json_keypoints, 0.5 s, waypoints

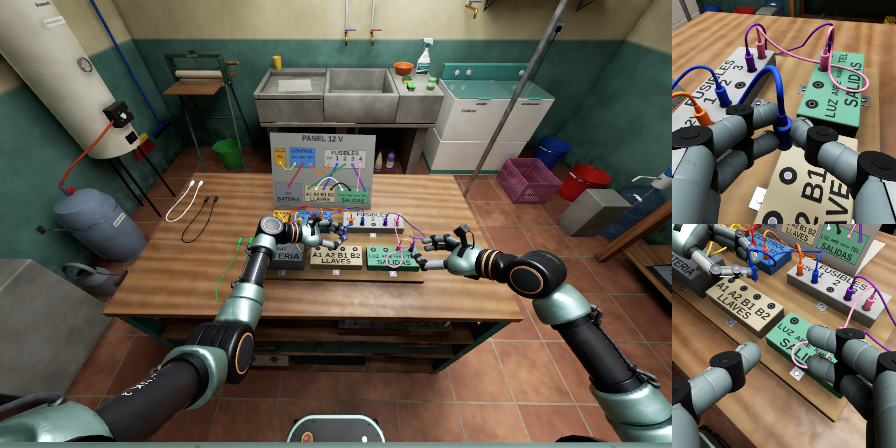R 499 -221 240, 63 53 -57, 65 -76 0, 32, tips 0 -25 145, 12 24 147, -12 24 146. L 636 -20 134, 29 -87 -40, -96 -28 -10, 5, tips 0 12 145, 12 -10 146, -12 -10 147. Base. Head 0 48. Camera 133 -1 747, 67 0 -74, 0 -100 0
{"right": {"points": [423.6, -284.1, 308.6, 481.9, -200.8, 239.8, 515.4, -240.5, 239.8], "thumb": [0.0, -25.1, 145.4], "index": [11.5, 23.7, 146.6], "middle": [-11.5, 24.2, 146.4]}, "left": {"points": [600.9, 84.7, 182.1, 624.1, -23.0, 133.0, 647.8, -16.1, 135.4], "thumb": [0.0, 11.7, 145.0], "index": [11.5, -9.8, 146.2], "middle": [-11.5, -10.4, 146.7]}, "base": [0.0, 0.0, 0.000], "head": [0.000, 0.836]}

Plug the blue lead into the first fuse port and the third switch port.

{"right": {"points": [423.4, -284.5, 308.4, 482.0, -201.4, 239.7, 515.1, -240.6, 239.7], "thumb": [0.0, -24.7, 145.3], "index": [11.5, 23.6, 146.6], "middle": [-11.5, 24.3, 146.3]}, "left": {"points": [599.8, 85.8, 182.0, 625.3, -21.3, 133.2, 644.4, -15.7, 135.1], "thumb": [0.0, -6.4, 135.5], "index": [11.5, 3.9, 139.5], "middle": [-11.5, 5.5, 139.8]}}
